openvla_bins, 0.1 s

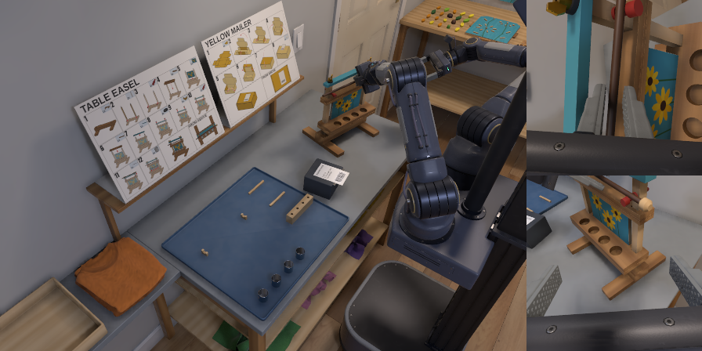R 615 -412 1715, -90 35 26, -6 -69 73, 110. L 377 -378 1700, -16 -9 98, 38 91 15, 17. Base. Camera 1159, 0 -73 -69

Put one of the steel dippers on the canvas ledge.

128 128 128 128 128 128 255 129 128 123 128 128 128 53 128 128 128
